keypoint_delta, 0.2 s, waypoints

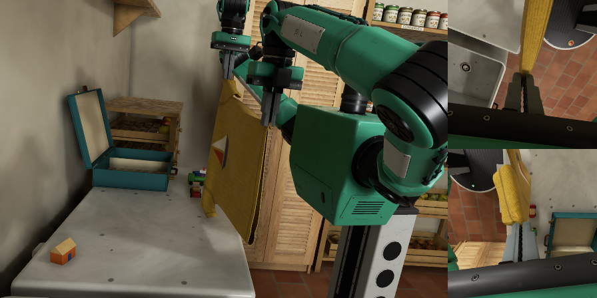R 11 17 1029, 0 100 0, -96 0 -27, 2. L 109 98 714, -1 100 0, 96 1 28, 5. Base. Camera 473, 3 24 97, 99 -11 0

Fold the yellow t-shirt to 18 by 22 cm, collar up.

R517480508496499500505499503 L517480509505499501496499498 B500500500
